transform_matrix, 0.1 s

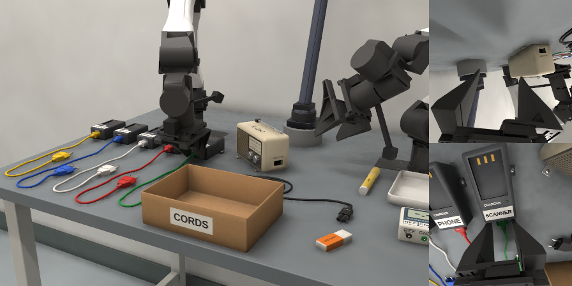R 249 -176 797, -10 -1 -100, 1 100 -1, 36. L 134 106 852, -17 -80 -57, 86 -40 32, 75. Camera 1121 368 1169, -83 -46 -32, -49 87 -1
right matrix: -0.995 0.005 -0.097 0.249 0.007 1.000 -0.014 -0.176 0.097 -0.015 -0.995 0.797; gripper: 0.036
left matrix: 0.486 0.858 -0.166 0.134 0.438 -0.403 -0.804 0.106 -0.757 0.318 -0.572 0.852; gripper: 0.075

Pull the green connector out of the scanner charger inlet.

right matrix: -0.996 0.006 -0.094 0.250 0.007 1.000 -0.013 -0.175 0.094 -0.014 -0.995 0.797; gripper: 0.032
left matrix: 0.485 0.859 -0.166 0.134 0.438 -0.403 -0.804 0.106 -0.757 0.317 -0.572 0.852
